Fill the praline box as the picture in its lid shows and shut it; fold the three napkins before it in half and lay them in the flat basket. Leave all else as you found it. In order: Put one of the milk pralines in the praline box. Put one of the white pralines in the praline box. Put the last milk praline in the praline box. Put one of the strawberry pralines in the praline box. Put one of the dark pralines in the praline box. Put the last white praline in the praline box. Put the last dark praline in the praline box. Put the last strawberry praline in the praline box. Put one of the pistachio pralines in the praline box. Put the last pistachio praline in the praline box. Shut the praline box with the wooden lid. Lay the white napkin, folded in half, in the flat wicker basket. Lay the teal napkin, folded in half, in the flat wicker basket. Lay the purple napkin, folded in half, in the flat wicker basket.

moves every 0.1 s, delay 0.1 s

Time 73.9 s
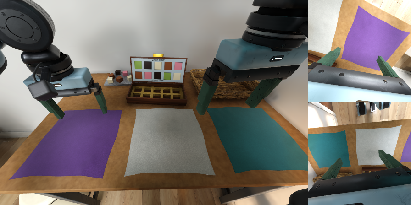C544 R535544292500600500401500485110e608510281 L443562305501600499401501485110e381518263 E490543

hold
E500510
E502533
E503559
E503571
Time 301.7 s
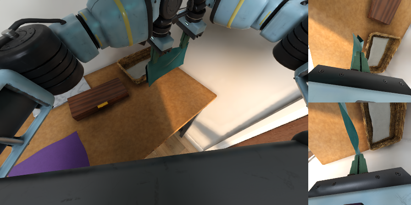C557 R533575381494598521443479579002e578528306 L495575354488598517443479580002e444532296 E493556

hold
B501500500
B508504501
B520509501
B533515502
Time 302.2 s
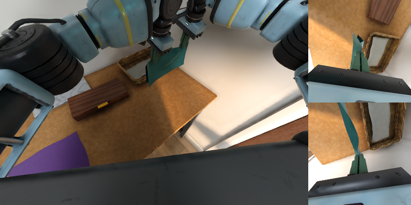C557 R533575381493598521443479579002e577529307 L495574354488598517443479580002e444532297 E493556

B544521503
B550524504
B550523504
B547522503
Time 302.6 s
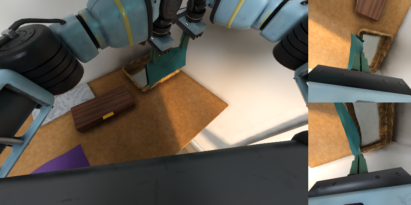C557 R533575381494598521443480579002e577528308 L495575354488598516443480580002e443531298 E493556

B539518503
B527513502
B514506501
hold
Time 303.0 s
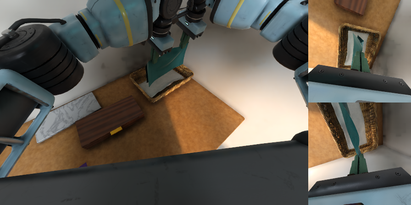C557 R533575381494598520443480580002e578528305 L495575354488598516443480580002e445531295 E493556

hold
hold
hold
hold
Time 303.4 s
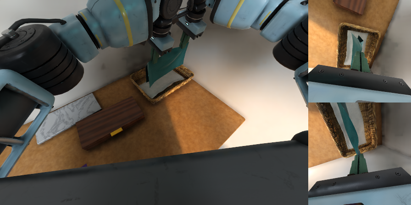C557 R533575381494598521443479579002e578528306 L495574354488598517443479580002e444532296 E493556

hold
hold
hold
hold
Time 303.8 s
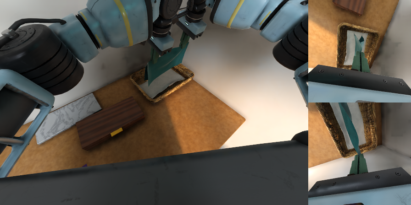C557 R533575381494598521443479579002e578528306 L495575354488598517443479580002e444532296 E493556

hold
hold
R497501503501500501500 L497501504501500501500
R494503508503500502500 L494503509503500502500
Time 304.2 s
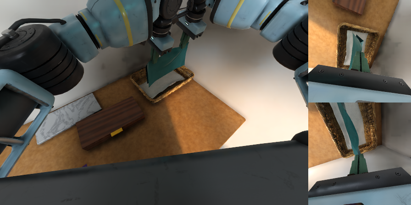C557 R533575381494598521443479579002e578528306 L495575354488598517443479580002e444532296 E493556

R489506516506500504500 L489506515506500504500
R485509521508500506500 L484508521508500506500
R482511524508501507500 L482509525509500507500
R483511524509501507500 L483511524509500506500
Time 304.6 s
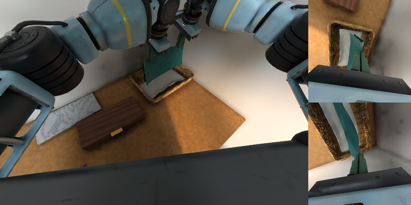C557 R527578389487595530445468577002e573532307 L490577362481595526445468577002e445533296 E493556

R485515520508500505500 L486515520507501505500
R489518516506500504500 L488518516506500504500
R490520514504500503500 L491519514505500503500
R491520512504500503500 L491520512504500503500
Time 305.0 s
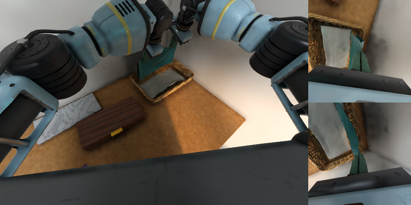C557 R522585397481590539448457573002e568538308 L484584370475590536448456573002e445537296 E493556

R494519507503500502500 L495519507503500502500
R499516502502500501500 L499516502502500501500
R504513495 L504513494
R509511489499500499500 L508511489499500499500
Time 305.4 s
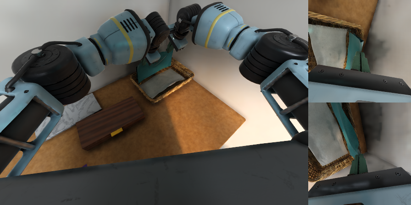C557 R520593399479588543449453572002e569542308 L482592373473588539449453572002e444541296 E493556

R511510486497500499500 L510510487497500499500e499502499
R511511486497500499500 L510511486497500498500e500502501
R510512487497500498500 L511511487497500498500
R509512487497500497500 L510512487497500498500
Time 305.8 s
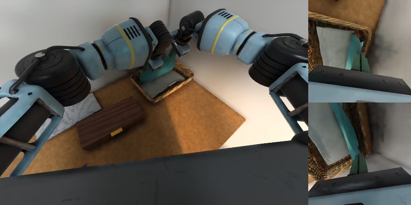C557 R524598393480590540448456573002e576543307 L487597367475590536448456573002e444543296 E493556

R509513487497500497500 L509513487497500498500
R510513488497500498500 L508513488497500498500
R509513488496500498500 L509513488497500497500
R509513488496500498500 L509513488497500497500
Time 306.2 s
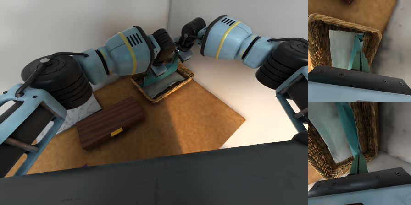C557 R528603388484592535446462575002e581545305 L491603361478592531447461575002e444546296 E493556

R509514488497500497500 L509513488496500498500
R509514488497500497500 L509514488496500498500
R509514488496500497500 L509514488496500497500
R509514489495500497500 L509514488496500496500
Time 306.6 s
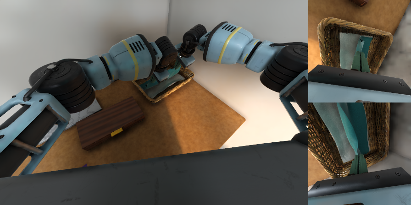C557 R532610382487594530445468577002e584547304 L495609356481595526445468577002e444550295 E493556

R509514489495500497500 L509514488496500496500
R509514489496500497500 L509514489496500497500
R508514489496500497500 L508514490496500497500
R507513490497500497500 L507512490496500498500
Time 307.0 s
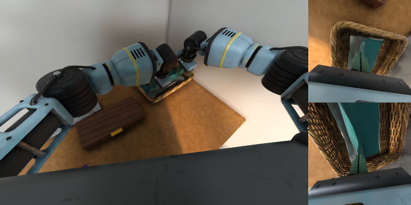C557 R535615378491597525444475579002e585548304 L498614351485597521444475579002e445553295 E493556

R506510492497500498500 L506511492497500498500
R505509494498500498500 L505509493498500498500
R503507496499500499500 L503506496
R502504497 L502504497499500499500e501499501
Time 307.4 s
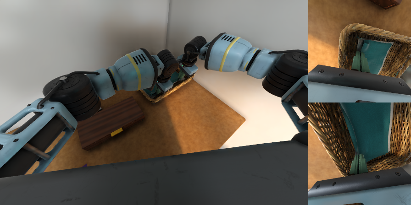C557 R538620374495598520443480580002e587550303 L501620347489598516443480580002e445557294 E493556

R501502499499500500500
hold
L500500500
hold
